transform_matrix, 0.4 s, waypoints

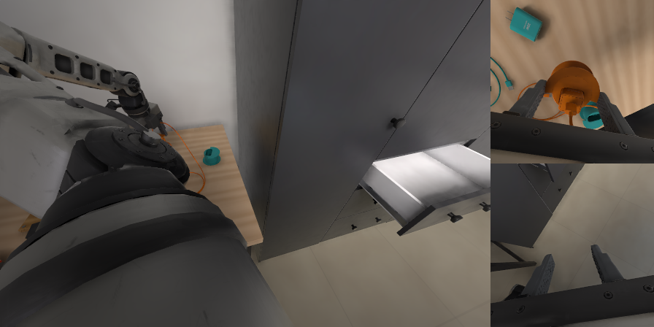R 414 -216 271, 48 23 -85, 43 -90 0, 58. L 97 672 272, 10 15 -98, 79 58 17, 78. Base. Head 57 42. Camera 85 70 622, 41 62 -67, 84 -55 0
right matrix: 0.767 0.427 0.479 0.414 0.362 -0.904 0.226 -0.216 0.530 0.000 -0.848 0.271; gripper: 0.058
left matrix: -0.599 0.794 0.100 0.097 0.798 0.583 0.151 0.672 0.061 0.170 -0.983 0.272; gripper: 0.078
base: 0.000 0.000 0.000
head: 0.993 0.734

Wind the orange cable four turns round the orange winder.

right matrix: 0.767 0.429 0.477 0.414 0.363 -0.903 0.229 -0.216 0.529 -0.002 -0.848 0.271
left matrix: -0.406 0.886 0.226 0.129 0.902 0.348 0.254 0.613 0.147 0.307 -0.940 0.313; gripper: 0.068
head: 0.992 0.734
